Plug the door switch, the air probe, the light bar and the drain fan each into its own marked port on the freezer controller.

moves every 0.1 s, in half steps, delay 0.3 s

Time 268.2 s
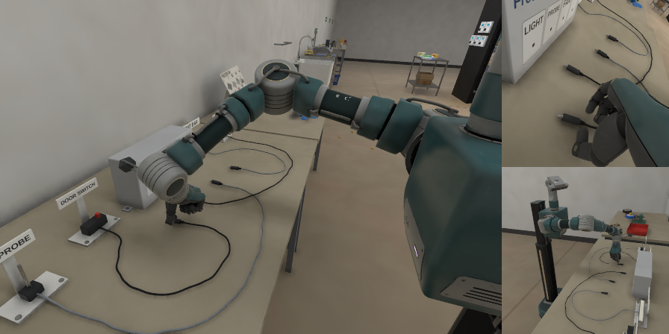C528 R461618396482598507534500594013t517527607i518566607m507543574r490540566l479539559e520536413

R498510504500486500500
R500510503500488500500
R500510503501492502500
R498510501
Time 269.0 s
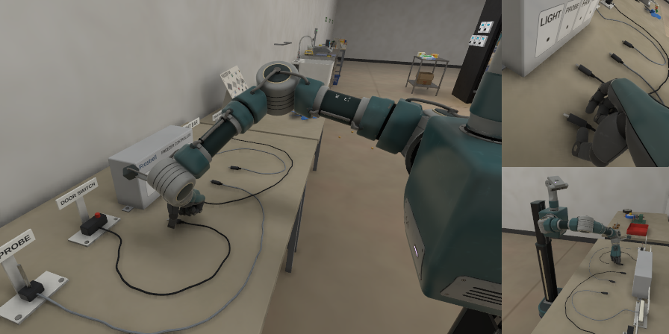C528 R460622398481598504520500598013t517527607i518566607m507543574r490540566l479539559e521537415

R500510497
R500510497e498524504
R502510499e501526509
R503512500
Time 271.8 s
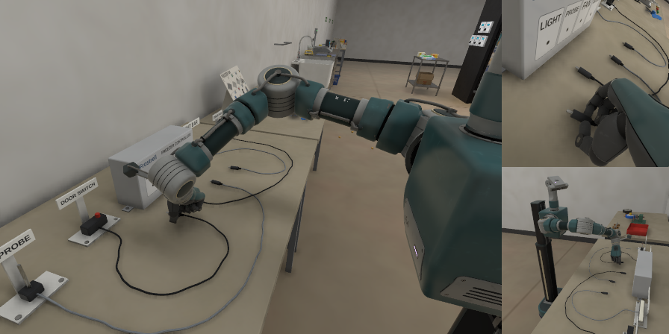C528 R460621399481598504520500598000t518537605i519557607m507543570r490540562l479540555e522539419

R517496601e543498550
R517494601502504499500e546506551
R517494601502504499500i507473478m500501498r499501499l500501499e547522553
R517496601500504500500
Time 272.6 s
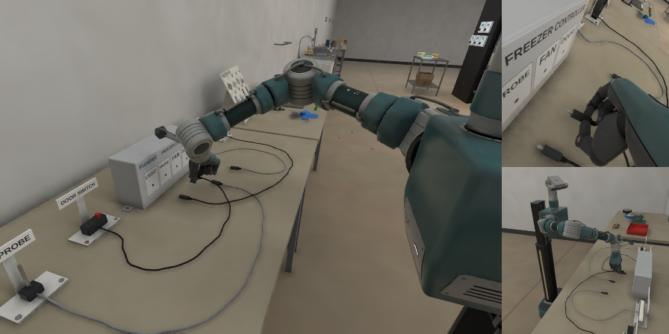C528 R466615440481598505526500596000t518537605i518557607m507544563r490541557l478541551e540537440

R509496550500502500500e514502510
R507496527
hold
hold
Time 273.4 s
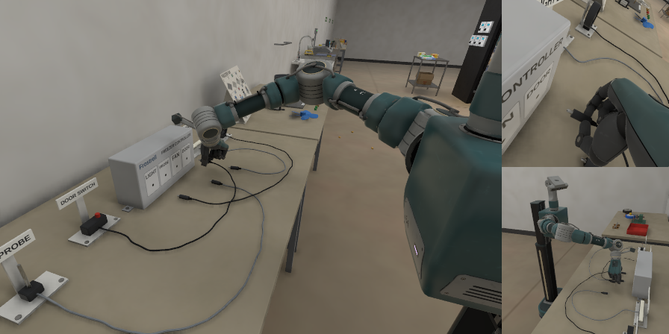C528 R470614463481598506529500596000t518537605i518557607m507545562r490543556l478542551e549538446

R478500501500502500500
R463500504
R460500506500502500500
R466498507500502500500
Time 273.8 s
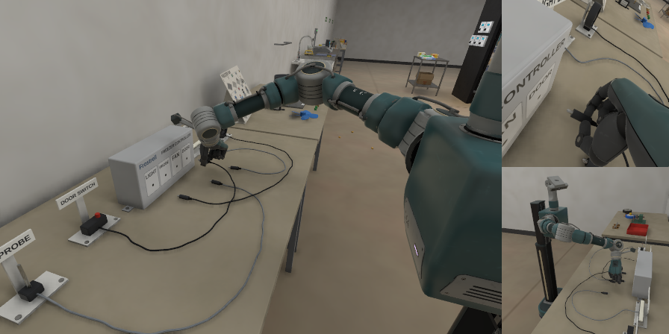C528 R469614463481598506529500596000t518537605i518557607m507545562r490543556l478542551e549538446

R475498506
R484498502
R490498500
R493498500
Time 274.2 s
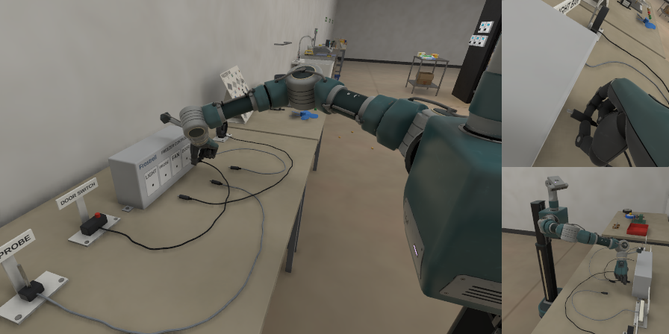C528 R461614465482598506530500595000t518537605i518557607m507545562r490543556l478542551e542541441

R494498499
R493498497
hold
hold
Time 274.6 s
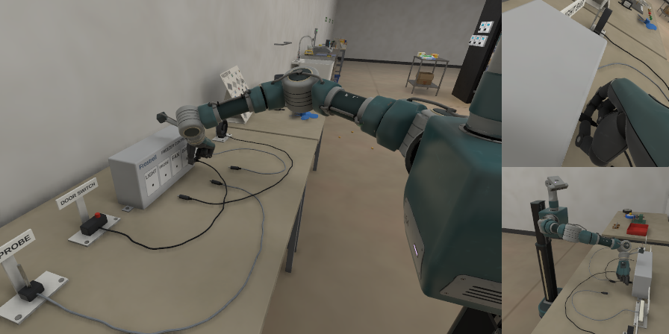C528 R458614466482598506531500595000t518537605i518557607m507545562r490543556l478542551e539542440

hold
hold
R492496496
R489496495
R487498495
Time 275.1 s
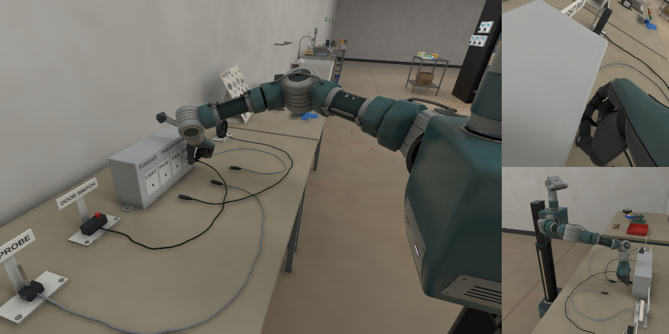C528 R458615466482598506531500595000t518537605i518557607m507545562r490543556l478542551e539543439

R485496493t504524483i507472477
R485496493
R484496494
R481496494
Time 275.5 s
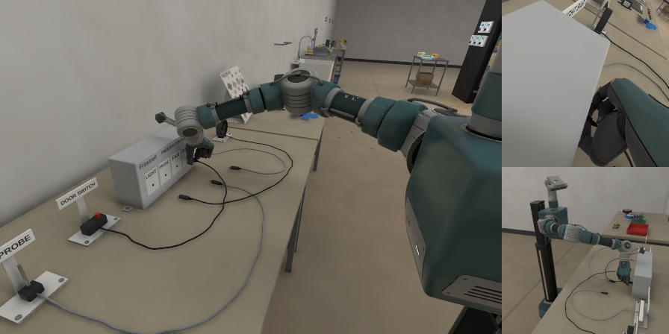C528 R457615466482598506531500595000t517538605i518558607m507545562r490543556l478542551e538543438

R480496492
R480496492t506524481i507472478
R480496492
hold
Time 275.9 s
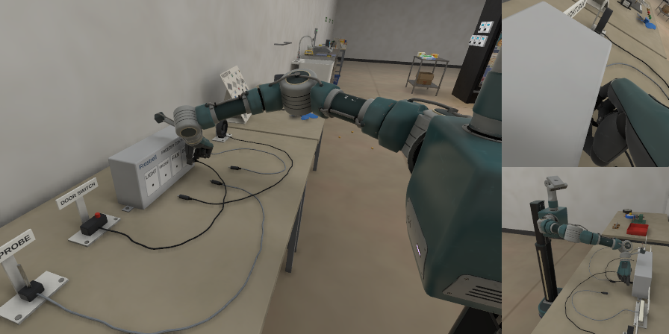C528 R457615466482598506532500595000t515538605i518558608m507545562r490543556l478542551e537544437

hold
hold
R491498494t505521486i506474482
R495498496t502509495i502488494e496494498
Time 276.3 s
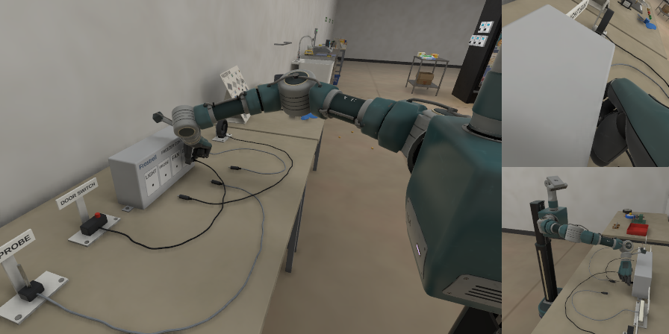C528 R455614466482598506532500595000t515539604i518559608m507545562r490543556l478542551e536544436

R498498497t500499500i500499500
R498498497i500501500
Rt500498500i500501500
Rt500498500i500500499
Rt500495500i500502499m500500501
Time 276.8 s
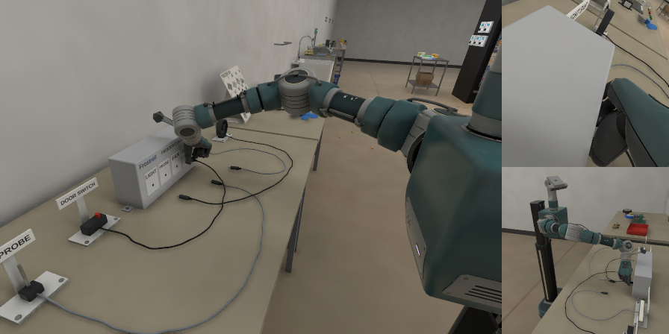C528 R456614466481598506531500595000t515538604i518559608m507545562r490543556l478542551e536543437

R505492494t501492502i499505499m500499505r500499502l500499504
R513478494t502493502i500506499m500499506r500498506l500499503
R521462492m500500506r500499504l501498506
R536464482t501498501i500501500m499500506r500497504l501499504
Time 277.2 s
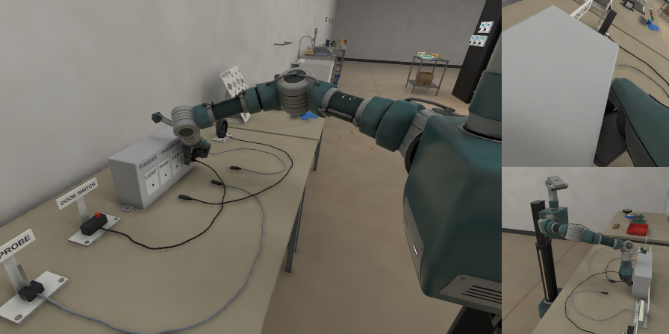C528 R455615466481598506530500595004t515535604i518563608m507545562r490543556l478542551e536543437

R550474470501502502500i500498500m499499505r500498504l500500503
R565492457501504502500m500499504l500500502
R577506446500508500500e540484526
R579512442500508497500r500501502
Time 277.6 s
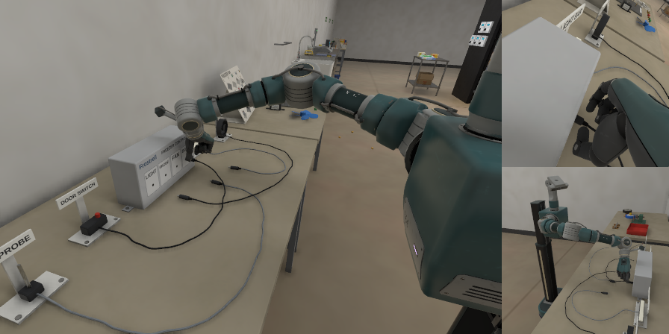C528 R458610465481598506530500595013t517529606i518569607m507544569r490541561l478540556e541539440

R577512443500508497500m500500501l501500501
R562512456499506498500
R544508469500504500500
R522504482
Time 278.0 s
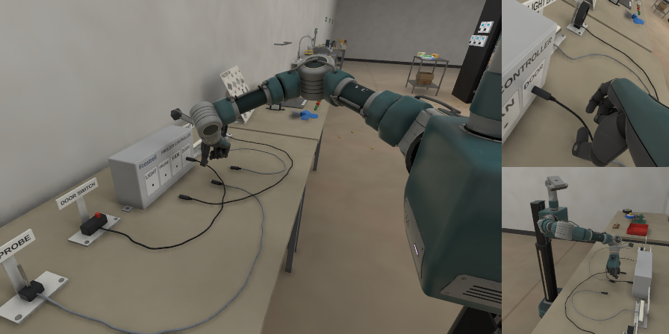C528 R474609454481598507535500594012t517528607i517567607m507543574r490539565l478539559e550535446

R507500493499502498500
hold
hold
R487510485
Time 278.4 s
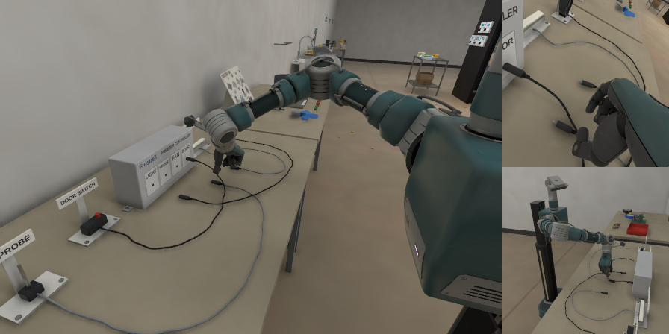C528 R484611448481598508537499593012t517528607i517567607m506543574r490540566l479540559e554535449

R473524472e459508477
R471538469500502500500
R481544479
R496538498
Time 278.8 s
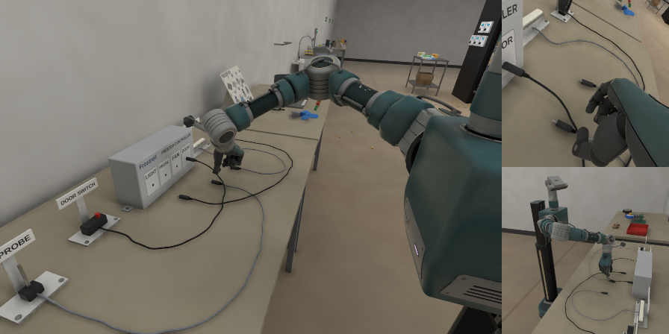C528 R483611448482598508538500592012t517528607i517567607m506543574r490540566l479540559e553536448

R506528515e506526508
R512520524e516530516
R512516524
R509518516
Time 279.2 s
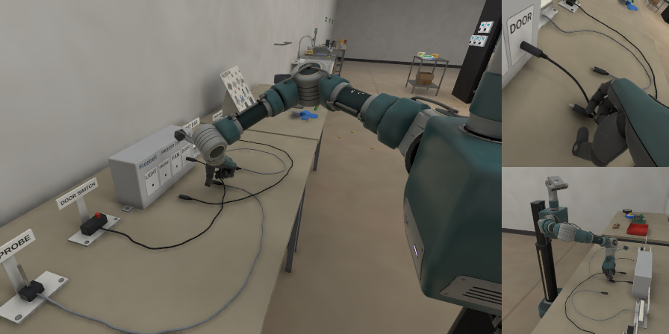C528 R478620443482598508539500592012t517528607i517567607m506543574r490540566l479540559e546539444

R507520510
R504514502
hold
hold
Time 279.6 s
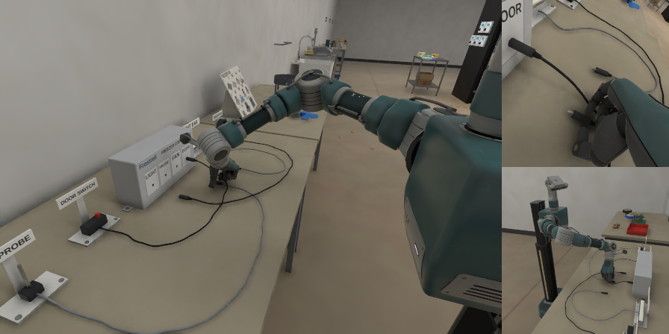C528 R480625448482598508539500592012t517528607i518566607m506543574r490540566l479540559e549544447

Rt500499500i499500501
Rt501502500i500498501
Rt500504500i500496500
Ri501495500
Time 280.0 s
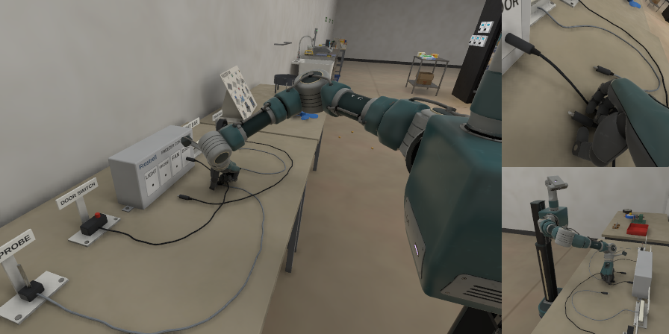C528 R480626449482598508539500592012t517528606i518566607m506543574r490540566l479540559e549545447

Rt500503500i500495500
Rt500502500i500495500
Rt500502500i500495500
Rt500502500i500495500
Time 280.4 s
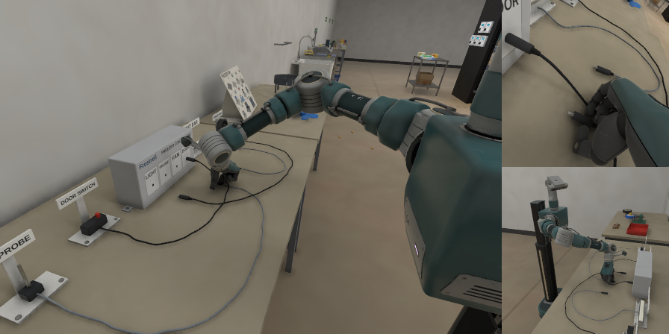C528 R480626449482598508539500592008t517531606i518563608m506543574r490540566l479540559e549545447

Ri500495500
Rt501510495i502490494m500500498r500500499l500500499
Rt503522486i505480485m500500497r500500497l500500497
R500498497t505530478i507474477m500500497
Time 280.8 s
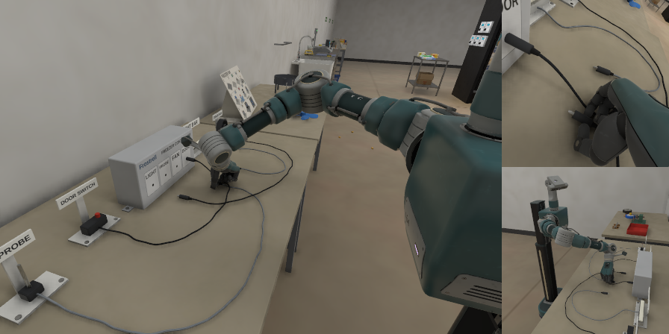C528 R480626449482598508539500592003t517533606i518559608m506543574r490540566l479540559e549545447

R500478497500496500500i506475480m500500497r500500497
R500456497500494500500t504527481m500500497r500500497l501501498
R494440495501490502500i506474480m500500497l501501498
R484438484501488502500i507473479m500500497r500500497l500501498
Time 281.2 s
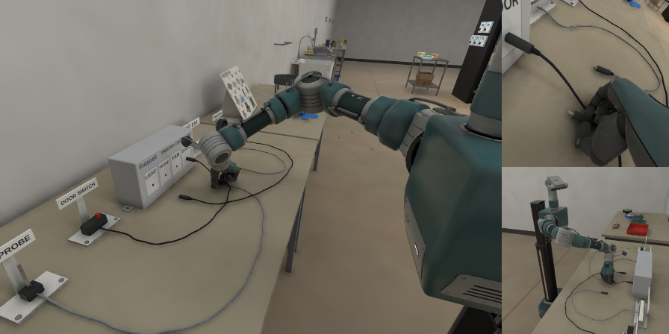C528 R480626449482598508539500592000t517536605i519557607m507543572r490540563l479540557e549545447

R467456467500492500500t505527480m500500497r500500497l500500498e475480481
R449482448500496500500e447490464
R435498438500496500500i507472478m500500497r500501498l500501498
R435502436500496500500
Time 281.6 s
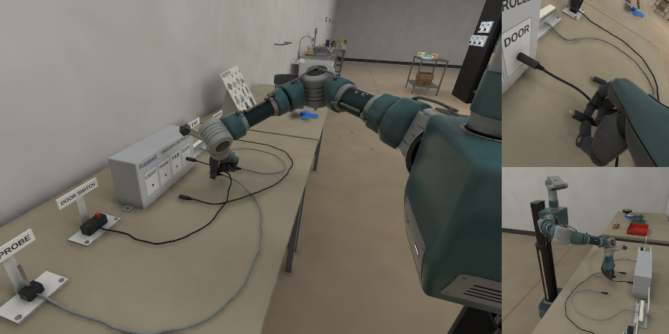C528 R479616448481598507533500595000t517537605i519557607m507543568r490540560l479541555e551540448

R449500448
R466500463m500501498r500501499l500500498
R485500482
R497500492
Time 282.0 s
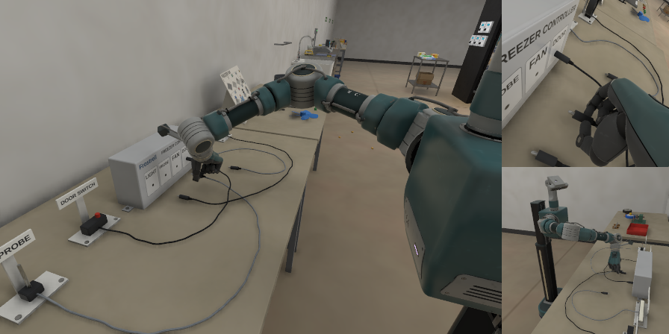C528 R466614436481598506530500596000t517537605i518557607m507543565r490541558l478541552e539540439

Rm500501500r499501499
hold
R497498500
R482498503500502500500
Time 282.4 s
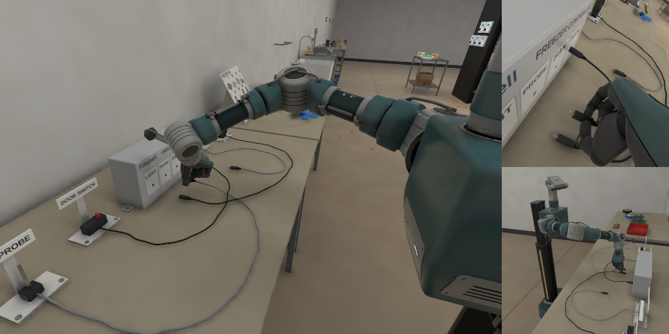C528 R461614432481598506530500596000t517537605i518557607m507544563r490542557l478541551e535541435

R464498508499504498500
R454500511500504497500e466508463
R454498511500504497500
R463496507
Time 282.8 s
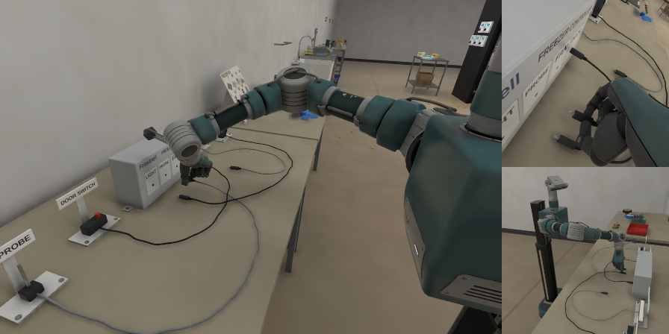C528 R460614432481598506530500595000t517537605i518557607m507545563r490542556l478541550e534541434

R476498505
R488500504
R491498501
R493498500
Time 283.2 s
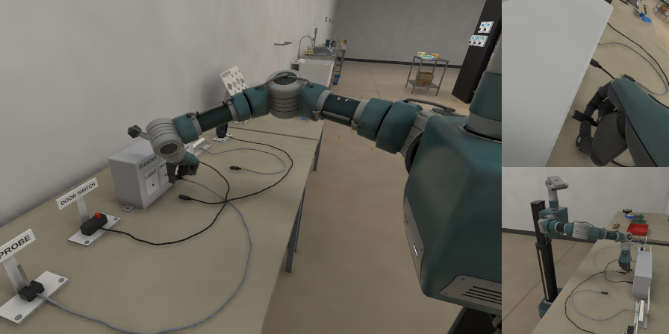C528 R451614435483598506532499595000t517537605i518557607m507545563r490542556l478541550e527543427

R492498496
hold
hold
hold
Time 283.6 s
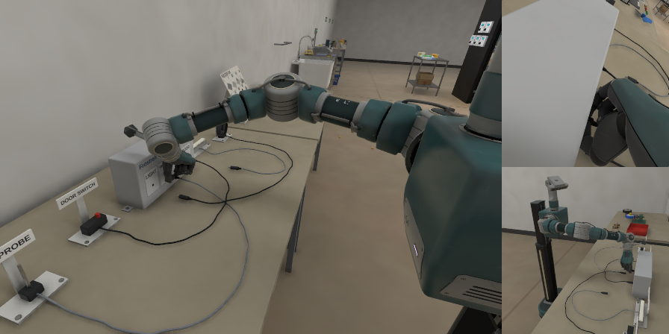C528 R448614436483598506533499595000t517537605i518558608m507545563r490542556l478541550e526544425

R498498497
R495498496
R492498496
R491498494
R488498494
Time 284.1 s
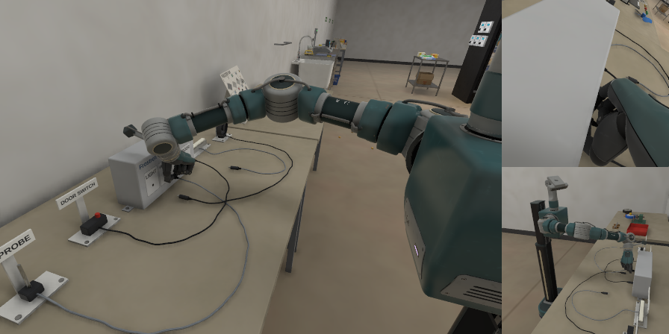C528 R447614436483598507533499594000t517538605i518558608m507545563r490542556l478541550e525545424

R487498495
R487498495
R488498494
R487498492
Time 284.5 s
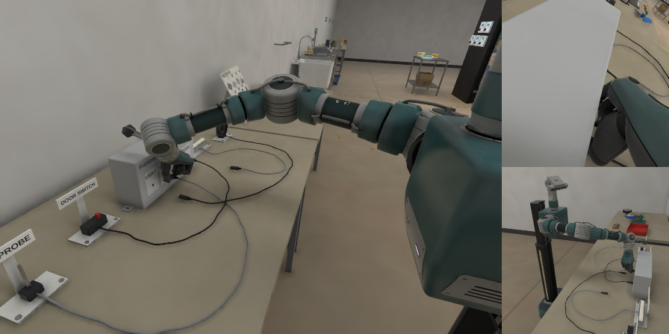C528 R446614436483598507533499594000t517538605i518558608m507545563r490542556l478541550e524545423

hold
R485498493
hold
hold
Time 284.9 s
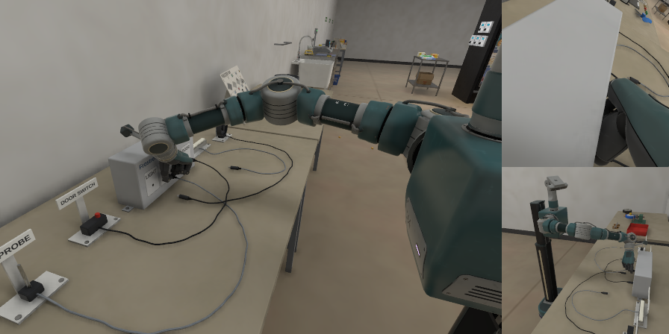C528 R445614436483598507533499594000t516539605i518559608m507545563r490542556l478541550e524546422

hold
R494498495t504513492i504482491
R498498497t500499500i500499500
R498500497i500501500
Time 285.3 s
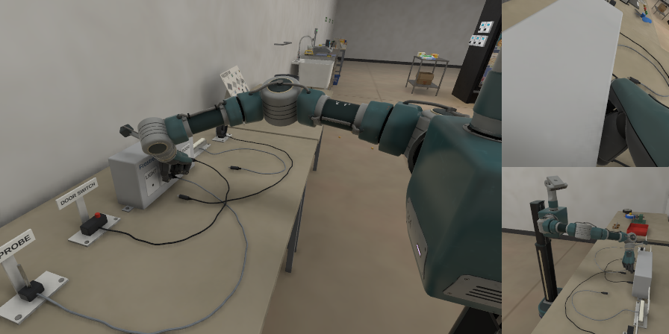C528 R445614436483598507534499594000t515540604i518560608m507545563r490542556l478541550e523546421

R499500496t500499500
R502500496t500498500i500500499
R505496497t500497500i500500499
Rt501489501i500505499m500499504r500500503l501498502
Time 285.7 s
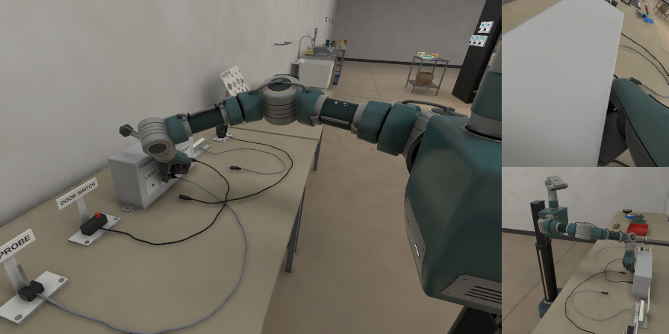C528 R445614436482598507533499594000t515538605i518562609m507545563r490542556l478541550e524546422

R505494497t502491502i500506499m500500506r500499504l501498505
R511480495m500500506r501497505l500499504
R520464498500498503500i500500499m500500506r500499505l500499506
R536462509500496503500t501499500i500498500m500499505r500499504
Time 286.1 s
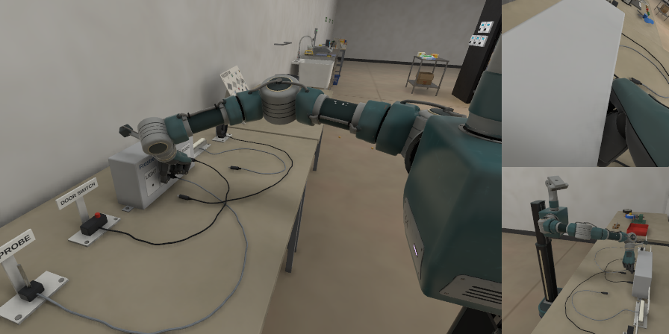C528 R445614436483598506532499595009t515532605i518566608m507545565r490542558l478540552e524546423

R549472524501494502500m500499504r500501503l501500504e543470548
R562488542501494502500r500500502e555476557
R571500555500494500500r500500502
R579506564500494500500
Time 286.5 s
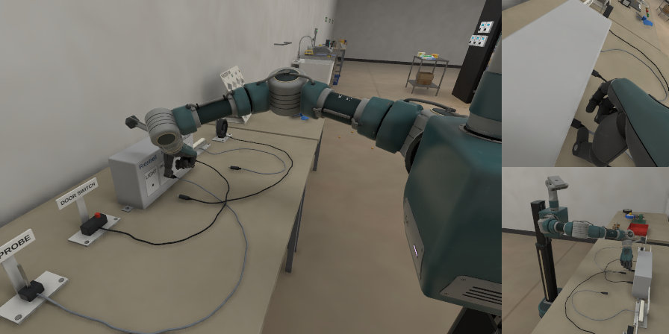C528 R449609436481598506531500595013t517528606i518568607m507544572r490540563l478539558e528541428

R581506566500492500500
R582506564502492499500e584498556
R582506564502494499500e586498549
R581504566500494500500e591504546
